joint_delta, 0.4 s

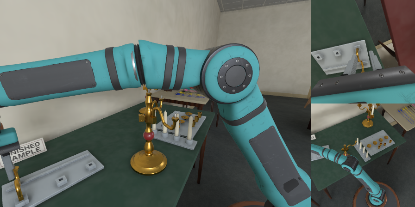R joints -58 30 69 0 81 47, 538 750 120, 0 0 -100, -19 98 0, 36. Base. Camera 67 605 411, 77 -58 -28, -60 -80 1

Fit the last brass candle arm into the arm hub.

R518497565500439486500 B500500500
